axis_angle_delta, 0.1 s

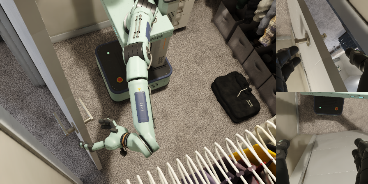R 403 -92 1221, 0 0 -100, 0 100 0, 152, tips 0 -92 177, 15 90 178, -15 90 178. L 504 730 1048, 59 -56 -58, 80 49 34, 114, tips 0 69 177, 15 -67 179, -15 -67 179. Camera 507 1096 2197, -20 -38 -90, -92 38 5

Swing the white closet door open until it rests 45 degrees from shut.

right position: -0.2 -0.2 0.0; rotation: -0.58 0.81 0.04 0.1
left position: 1.5 -0.2 0.1; rotation: -0.48 -0.03 0.88 3.6; gripper: 11.5; thumb: 0.0 0.0 0.0; index: 0.0 0.0 0.0; middle: 0.0 0.0 0.0
